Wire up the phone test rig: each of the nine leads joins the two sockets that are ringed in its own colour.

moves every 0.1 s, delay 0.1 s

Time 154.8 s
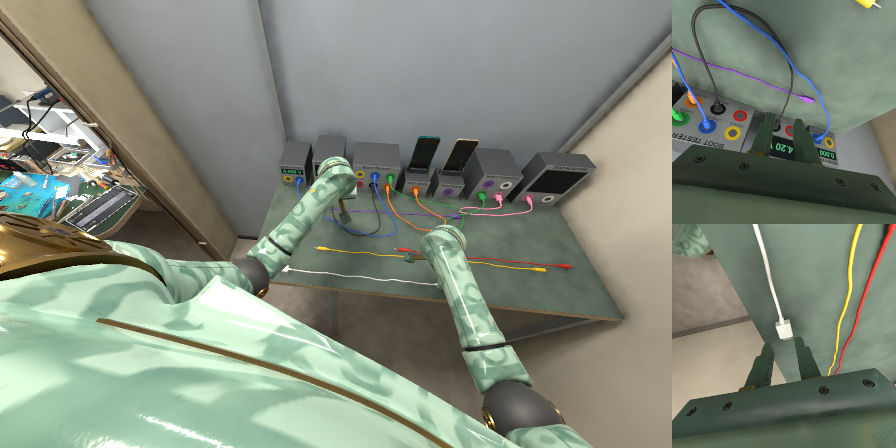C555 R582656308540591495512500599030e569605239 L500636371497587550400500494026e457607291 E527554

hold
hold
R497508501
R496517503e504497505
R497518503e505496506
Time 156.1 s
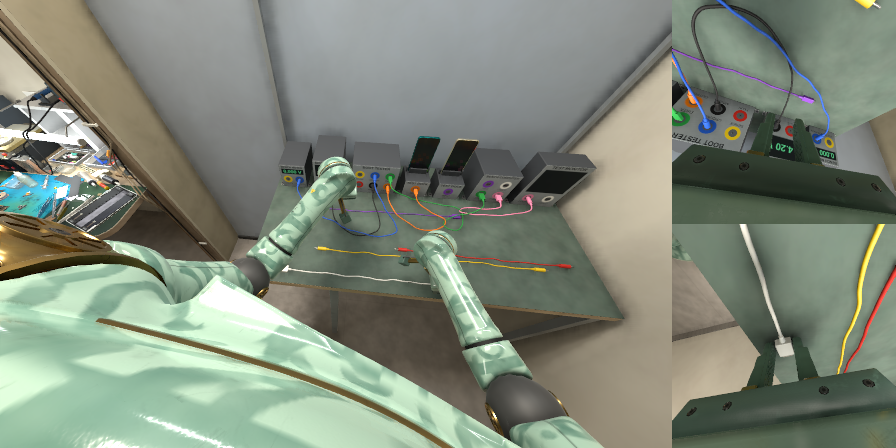C555 R580663309541591495513500599026e570604241 L500636371497587550400500494026e457607291 E527554

R500501500500500500474
hold
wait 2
R500495500500498501500
R500485500500497501500
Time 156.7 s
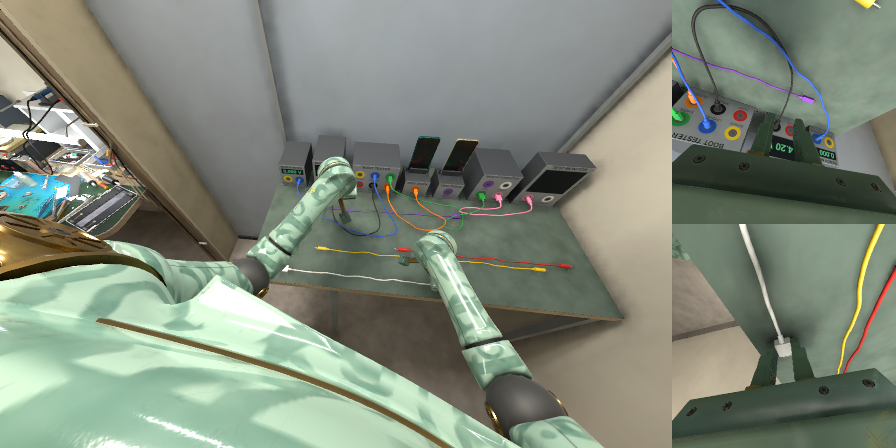C555 R580663309541591495513500599020e570604241 L500636371497587550400500494026e457607291 E527554

R500474501500495500500
R499465501500493499500
R499459500500492499500
R500457500500492500500e495502499
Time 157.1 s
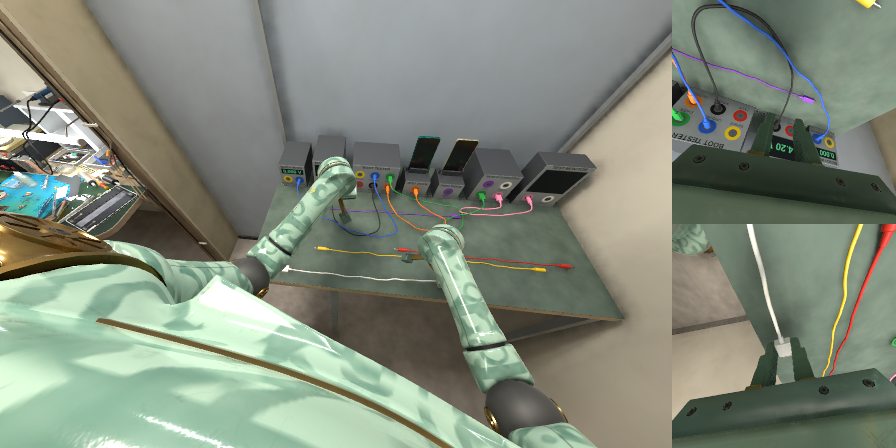C555 R580654309540591498505500600020e569605239 L500636371497587550400500494026e457607291 E527554

R502462500499492500500
R505470500499493499500
R505481499
R503491499500498500500
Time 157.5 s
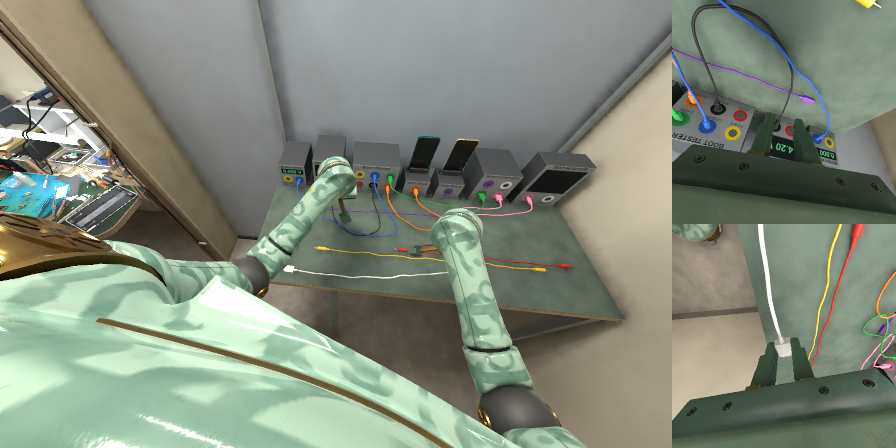C555 R581638309540591503494500600020e567606238 L500635371497587550400500494026e457607291 E527554

R501498500500499500500
R500500500
hold
hold
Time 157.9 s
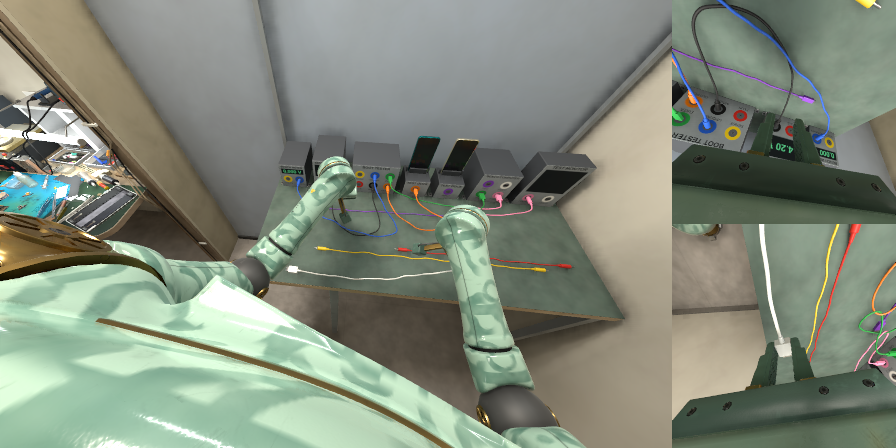C555 R582636309541591503492500600020e567606238 L500635371497587550400500494026e457607291 E527554

hold
B501498503
B505492511
B510483523
B515475535
